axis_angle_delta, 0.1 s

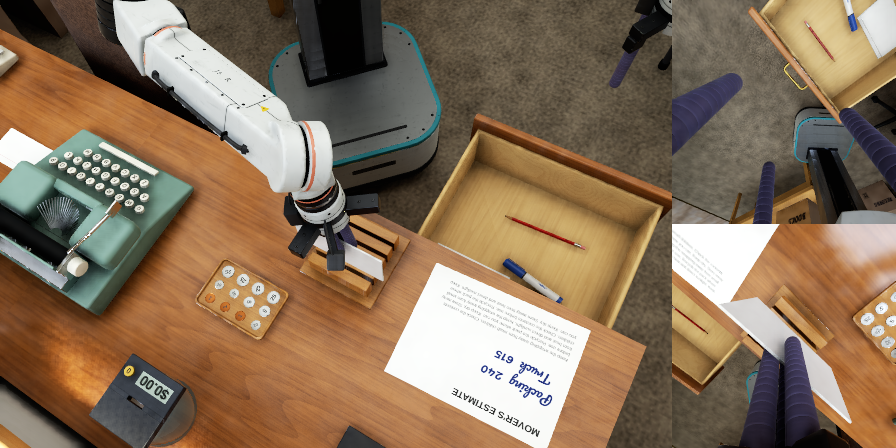R 775 -165 326, 12 12 -98, 71 -71 0, 9. L 637 380 392, 0 0 -100, 28 -96 0, 116. Camera 1134 -178 1184, -42 1 -91, 24 97 -10

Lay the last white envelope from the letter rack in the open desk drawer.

right position: -0.2 2.5 0.0; rotation: -0.71 -0.70 0.01 2.0; gripper: 0.0
left position: 0.0 0.0 0.0
